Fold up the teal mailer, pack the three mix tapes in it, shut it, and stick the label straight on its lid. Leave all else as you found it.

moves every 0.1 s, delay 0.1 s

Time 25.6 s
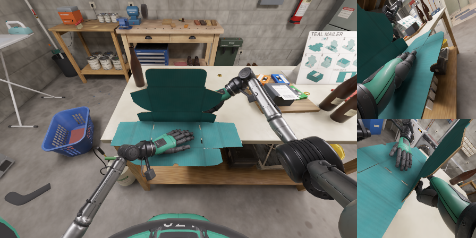C548 R537612360489599499401489490000t531583588i524642598m506540564r490538559l479537555e577576286 L497633321535593515425537445030t555396574i526357597m506347601r484355597l461378586e426604227 E500545

R500502501t501498499i500506491 Ll499502503
Rt502495501i503500500 Lm495509509
R501501499500500498500t502494503i504497505 Lm495508509r494520517l499502502
R502497490500502492500t502495502i503496506 Ll499503503
R504495481501503486500t501498499i505496506 Lm494508509
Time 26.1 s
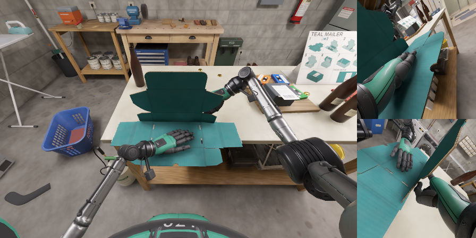C548 R537611359491600499401491490000t532579589i525646593m506540564r490538559l479537555e578576286 L497633321535592515425537445030t555396574i526357597m506346602r484355598l460378586e426604227 E500545

R503494475501505482500t501502495i507496505 Lr493520517l499502502
R502496473500506482500t500504494i508495506 Lm494508508l499501501
R501500474500506482500i510492508 Li501500500m495507507r493520517
R500502478500506482500i509493507 Lm496507507
R499503482499506484500i506494505 Lm496508508l500501501
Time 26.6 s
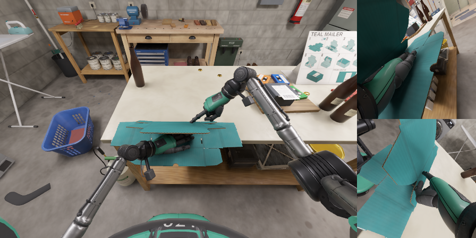C548 R539608347520598501402520502000t532581583i527643597m506540564r490538559l479537555e585580279 L497633321535592515425537446030t555396574i527357597m503346601r483355598l460378586e426604228 E500545

R499507485498504486500i508495504
R499510490497501490500i510497502 Lm497509508
Ri510494505 L498516502
Ri510492509 Ll500501500
Ri510491510 Lm497509510
